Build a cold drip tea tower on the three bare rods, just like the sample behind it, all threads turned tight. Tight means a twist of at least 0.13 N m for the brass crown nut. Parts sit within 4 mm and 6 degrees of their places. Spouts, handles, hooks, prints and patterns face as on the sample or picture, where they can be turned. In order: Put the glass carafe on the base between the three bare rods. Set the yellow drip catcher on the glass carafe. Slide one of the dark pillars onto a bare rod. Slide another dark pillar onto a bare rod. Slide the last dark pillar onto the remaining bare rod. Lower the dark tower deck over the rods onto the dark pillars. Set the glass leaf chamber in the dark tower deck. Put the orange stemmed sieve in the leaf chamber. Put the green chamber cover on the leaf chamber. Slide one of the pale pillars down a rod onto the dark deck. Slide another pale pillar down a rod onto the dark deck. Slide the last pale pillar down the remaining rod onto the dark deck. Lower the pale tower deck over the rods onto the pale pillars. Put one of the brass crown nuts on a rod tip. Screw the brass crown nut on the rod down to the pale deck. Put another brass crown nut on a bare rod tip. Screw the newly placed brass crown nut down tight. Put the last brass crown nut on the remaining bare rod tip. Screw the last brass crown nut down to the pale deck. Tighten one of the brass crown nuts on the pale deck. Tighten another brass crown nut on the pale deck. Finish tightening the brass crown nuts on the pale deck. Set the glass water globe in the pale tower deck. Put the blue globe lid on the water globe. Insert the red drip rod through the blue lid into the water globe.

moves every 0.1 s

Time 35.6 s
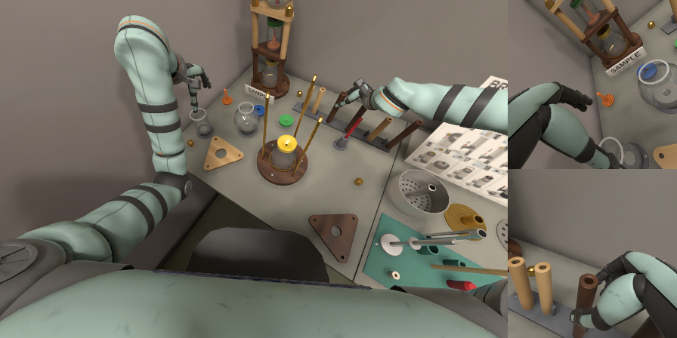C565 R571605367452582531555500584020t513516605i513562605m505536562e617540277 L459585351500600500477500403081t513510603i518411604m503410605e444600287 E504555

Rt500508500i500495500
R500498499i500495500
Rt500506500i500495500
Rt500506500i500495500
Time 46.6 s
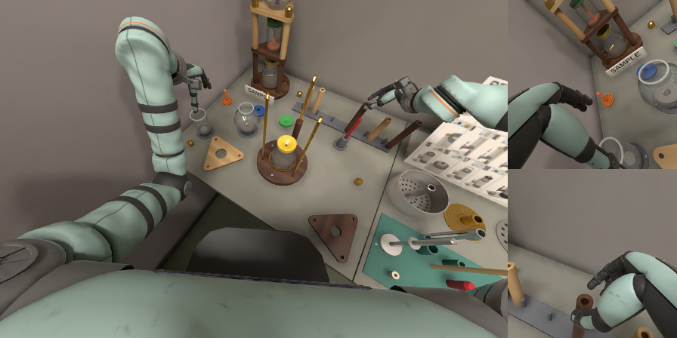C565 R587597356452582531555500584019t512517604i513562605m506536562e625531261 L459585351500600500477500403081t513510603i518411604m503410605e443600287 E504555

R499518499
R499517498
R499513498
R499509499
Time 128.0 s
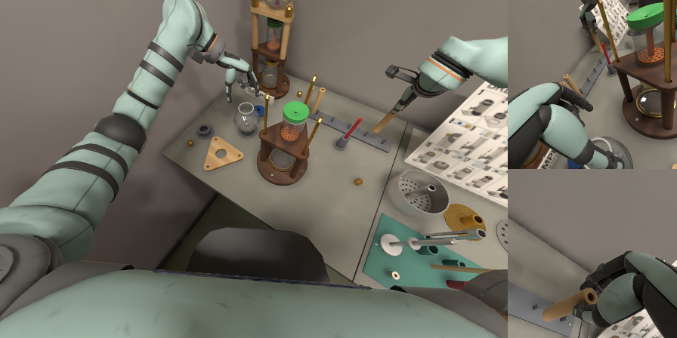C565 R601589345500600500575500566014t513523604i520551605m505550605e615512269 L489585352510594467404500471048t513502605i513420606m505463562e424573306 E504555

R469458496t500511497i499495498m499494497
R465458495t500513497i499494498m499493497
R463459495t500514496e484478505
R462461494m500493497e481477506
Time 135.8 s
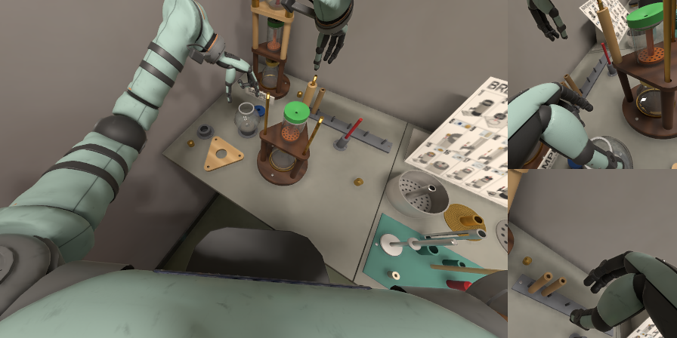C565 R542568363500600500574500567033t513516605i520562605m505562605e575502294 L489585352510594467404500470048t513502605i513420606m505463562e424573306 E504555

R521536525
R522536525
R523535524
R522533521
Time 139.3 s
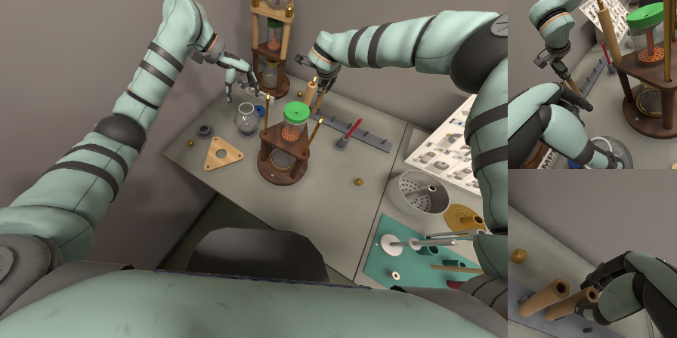C565 R557605380500600500574500567014t513526604i520553605m505553605e574529303 L489585351510594467404500471048t513502605i513420606m505463562e424573305 E504555

R499478498i498492497
R497477496
R490474488
R483471481
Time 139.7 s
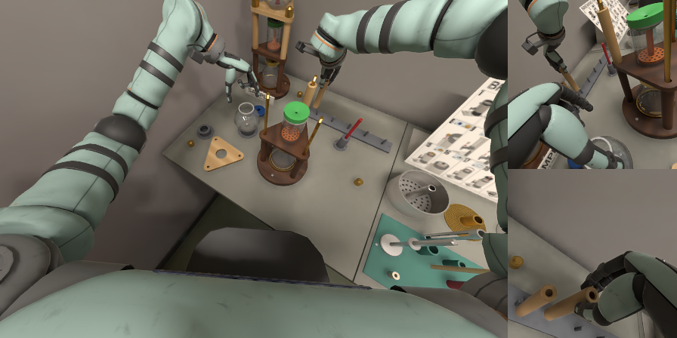C565 R556596378500600500574500567014t513526604i520552605m506553605e575522302 L489585351510594467404500471048t513502605i513420606m505463562e424573305 E504555

R477467475
R473464471
R470463470
R470463471e491478493
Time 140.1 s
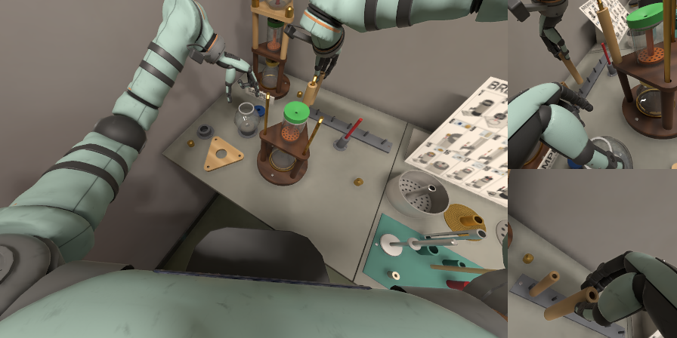C565 R546582368500600501574499567014t513526604i520552605m506553605e574509298 L489585352510594467404500471048t513502605i513420606m505463562e424573306 E504555

R470462473
R471461474
R471460474
R471459474
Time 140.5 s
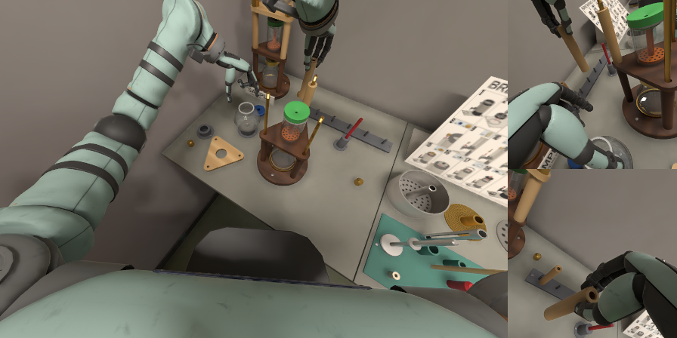C565 R531563355500600501574500567014t513526604i520552605m506553605e570497292 L489585351510594467404500471048t513502605i513420606m505463562e424573305 E504555

R472459473
R473460472
R473462470
R474464468
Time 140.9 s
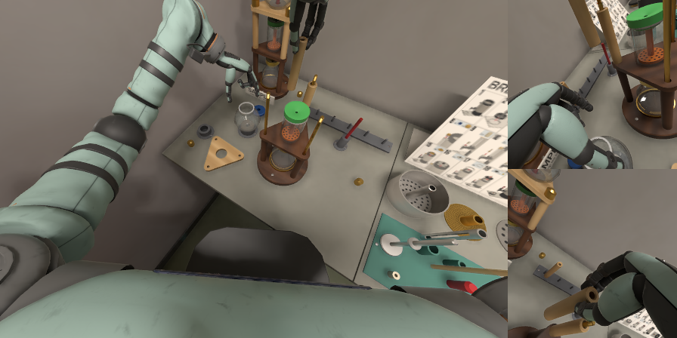C565 R520548344500600501574500567014t513526604i520552605m506553605e563486285 L489585352510594467404500471048t513502605i513420606m505463562e424573306 E504555

R474466466
R475468465
R478473468
R482480474
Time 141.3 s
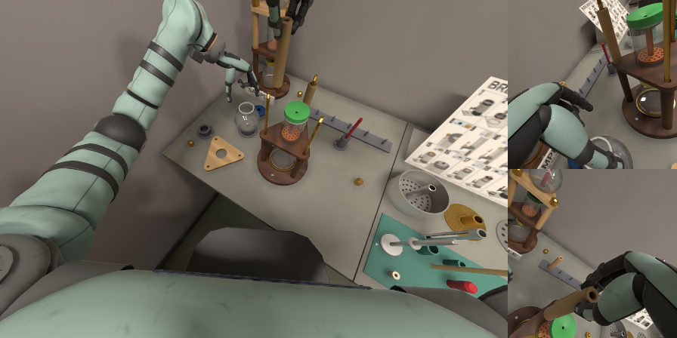C565 R508532328500600501574499567014t513526604i520552605m506553605e556478277 L489585352510594467404500471048t513502605i513420606m505463562e425573306 E504555

R488492482
R494501489
R499503495
hold
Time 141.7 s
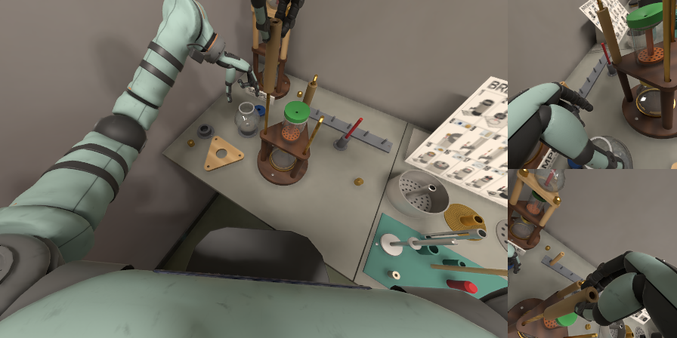C565 R504532323500600500574500567014t513526604i520552605m506553605e554477275 L489585352510594467404500471048t513502605i513420606m505463562e425573306 E504555

hold
hold
R500501499501500499500
R499504499
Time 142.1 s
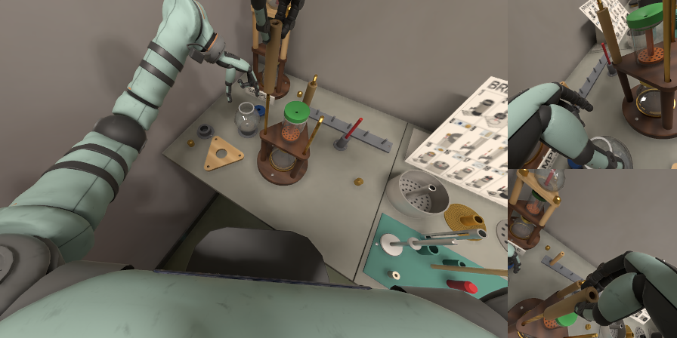C565 R504532323501600501574499567014t513526604i520552605m506553605e554477275 L489585352510594467404500471048t513502605i513420606m505463562e425573306 E504555

R500505499
R501504499
hold
R501499498
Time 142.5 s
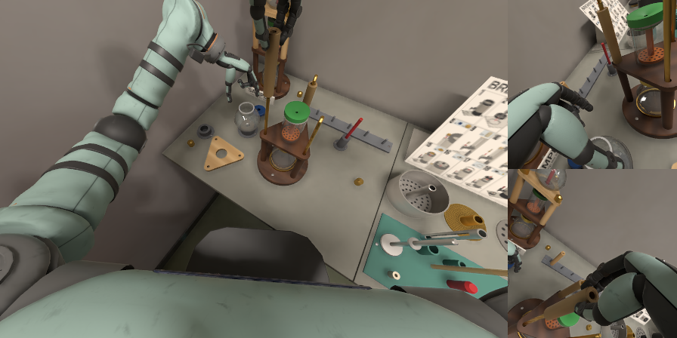C565 R504534323501600501574499567014t513526604i520552605m506553605e554477276 L489585352510594467404500471048t513502605i513420606m505463562e425573306 E504555

hold
hold
R501504499
R501511499
R501519499
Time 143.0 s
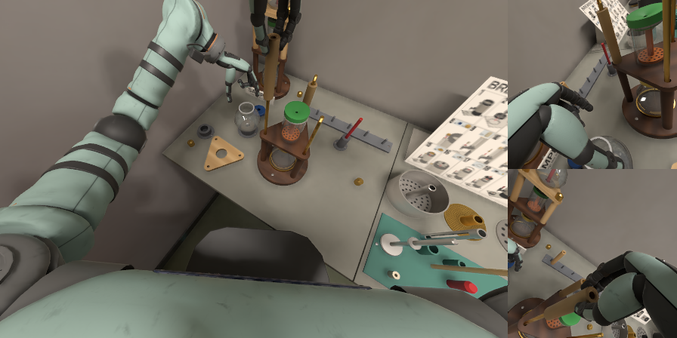C565 R504537323501600501574499567014t513526604i520552605m506553605e554478277 L489585352510594467404500471048t513502605i513420606m505463562e425573306 E504555

R500527499
R500533499
R501537499
R501537498
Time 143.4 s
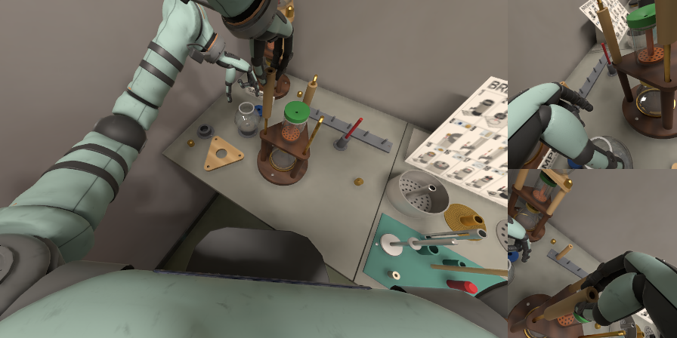C565 R504549323501600501574499567014t513526604i520552605m506553605e553484284 L489585352510594467404500471048t513502605i513420606m505463562e425573306 E504555

R501535498e497520518
R501526499e498517515
R501517499e498512510
R501511498e498509507
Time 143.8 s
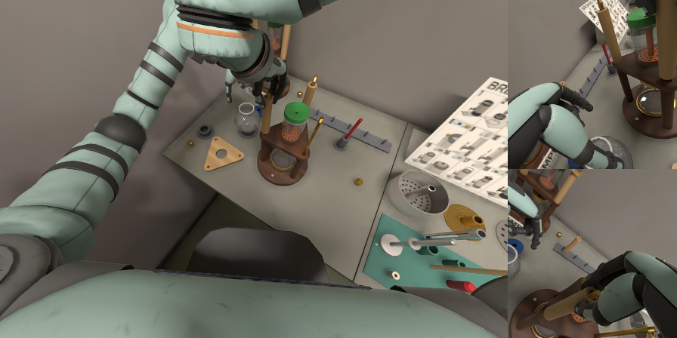C565 R504565323501600501574499567014t513526604i520552605m506553605e552491290 L489586352510594467404500471048t513502605i513420606m505463562e425573306 E504555

R501507498501500500500
hold
hold
Rt503515495i499493498
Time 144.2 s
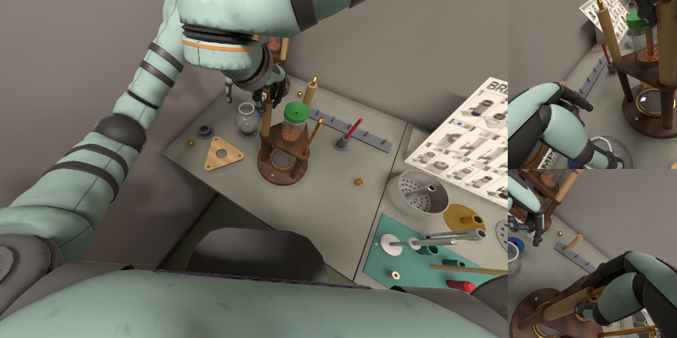C565 R504567323501600502574498567013t513526604i520552605m506553605e552492291 L489586352510594467404500471048t513502605i513420606m505463562e425573306 E504555

hold
Rt502511497i499495499m499494498
Rt500504499i500498499m500498499
Rt499499500i499500500m500501500
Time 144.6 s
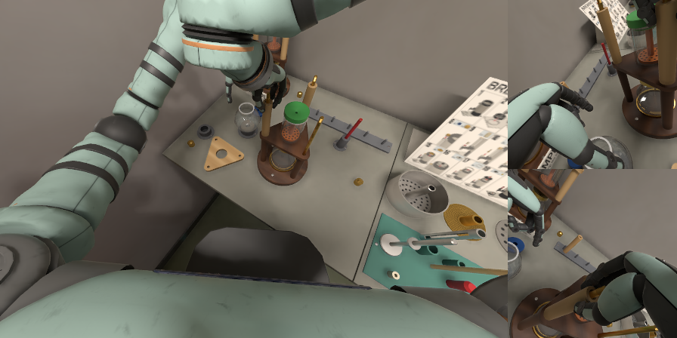C565 R504567323501600502574498567014t514526604i520553605m505553605e552492291 L489586352510594467404500471048t513502605i513420606m505463562e425573306 E504555

Rt499499500i500501500m501502500
Rt499498500i500502500m500502500
Rt500498500i500502500m500502500
Rt500494500i500506500m500506500
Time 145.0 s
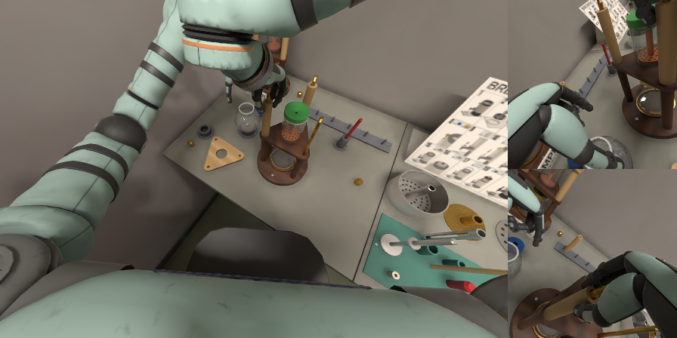C565 R504567323501600502574498567019t513523604i520555605m506555605e552492291 L489586352510594467404500471048t513502605i513420606m505463562e425573306 E504555

Rt500493500i500507500m500507500
hold
hold
hold
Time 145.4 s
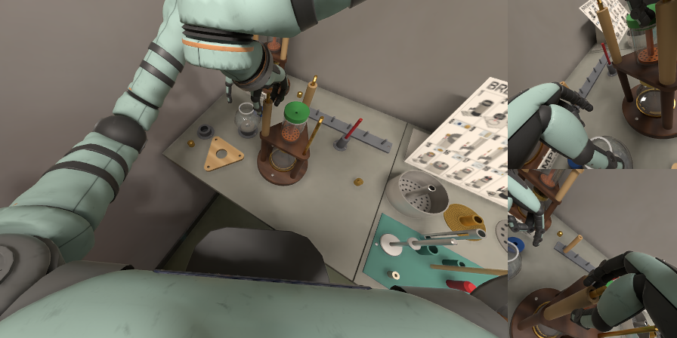C565 R504567323501600502574498567032t513517604i520562605m506562605e552492291 L489586352510594467404500471048t513502605i513420606m505463562e425573306 E504555

hold
R500498499
R501491499
R501484499
R501480499
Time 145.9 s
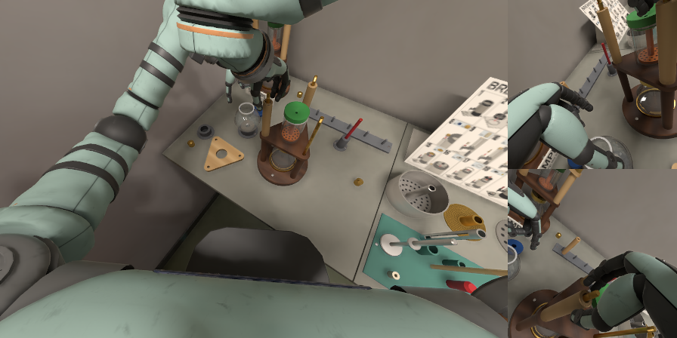C565 R504563323501600502574498567032t513517604i520562605m506562605e552490289 L489586352510594467404500471048t513502605i513420606m505463562e425573306 E504555

R500478499
R501477499
R503477501
R508482511500499500500
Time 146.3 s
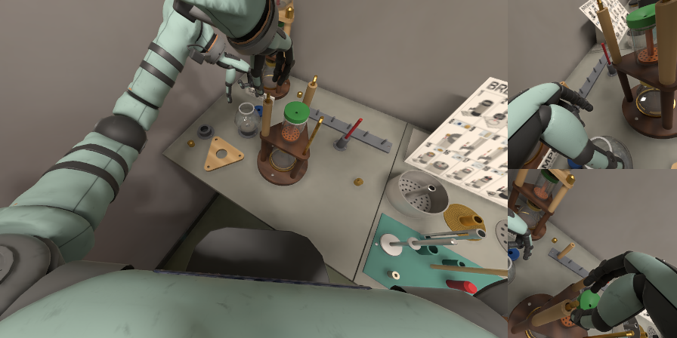C565 R505553324501600502574498567032t513517604i520562605m506562605e554486285 L489586352510594467404500471048t513502605i513420606m505463562e425573306 E504555

R515490520500498499500
R521500528500497499500
R524509533500496500500
R525517536500496500500
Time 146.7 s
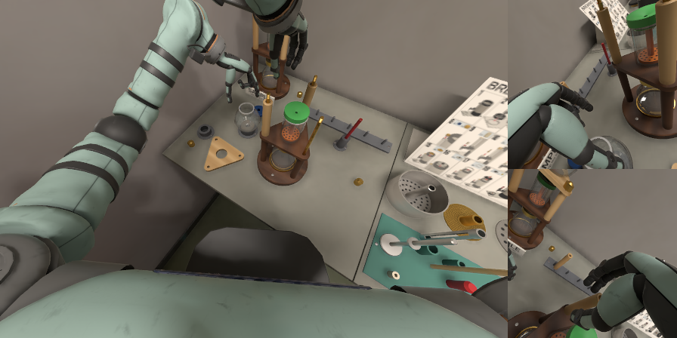C565 R514555338502600501571498571032t513517604i520562605m506562605e559488287 L489586352510594467404500471048t513502605i513420606m505463562e425573306 E504555

R526522537501496500500
R526525536501496500500
R526527535500497501500
R526529533500497501500
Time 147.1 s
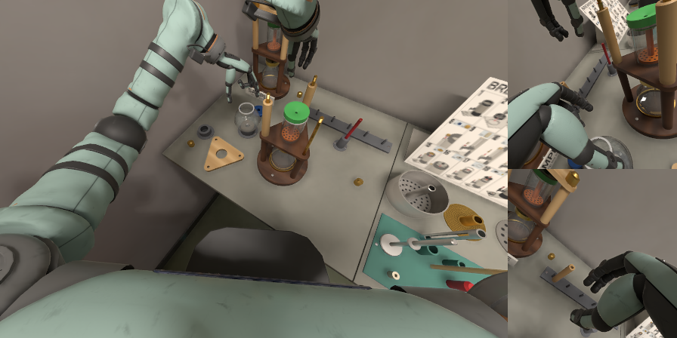C565 R524565352501600500567499574032t513517604i520562605m506562605e566497293 L489586352510594467404500470048t513502605i513420606m505463562e425573306 E504555

R526530532501496501500
R527530532501496501500
R527530532500495500500
R528529532500495500500
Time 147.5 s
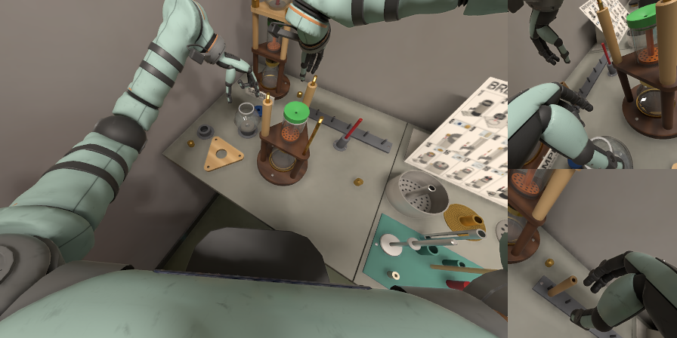C565 R537581369501600499562500579032t513517604i520562605m506562605e571509299 L489586352510594467404500470048t513502605i513420606m505463562e424573306 E504555

R528528532501494501500
R526526529501494501500
R523524524501495500500
R515520516
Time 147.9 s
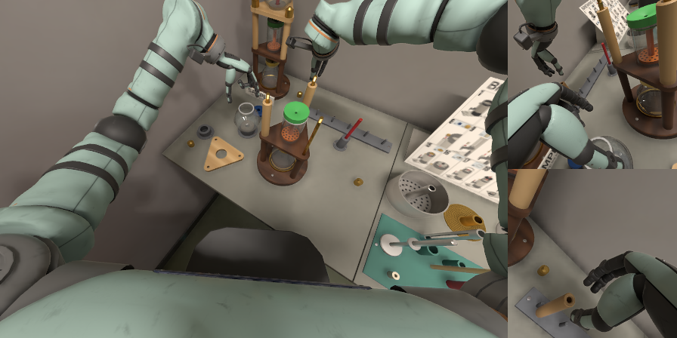C565 R548593382500600499556501583032t513517604i520562605m506562605e573521302 L489586352510594467404500470048t513502605i513420606m505463562e424573305 E504555

R507515507501499500500
R502508501501499500500
hold
hold
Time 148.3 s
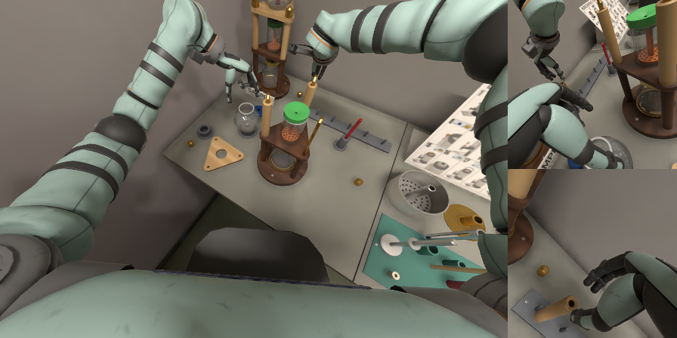C565 R549596383500600500555500584032t513517604i520562605m506562605e574525303 L489586352510594467404500471048t513502605i513420606m505463562e424573306 E504555

hold
R500506499
R499513499
R499515499
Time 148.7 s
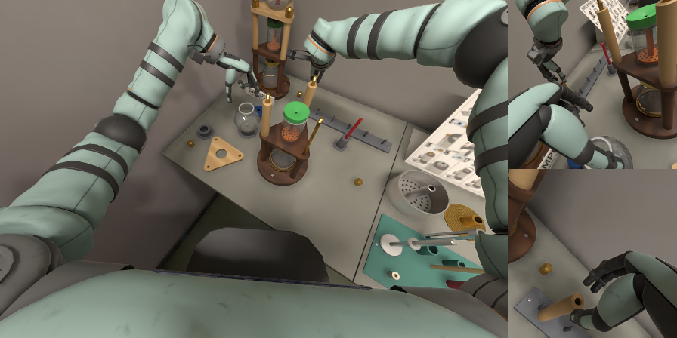C565 R549600383500600500555500584032t513517604i520562605m506562605e573527304 L489586352510594467404500471048t513502605i513420606m505463562e424573306 E504555

R500515499
R500513498
R500509498
hold
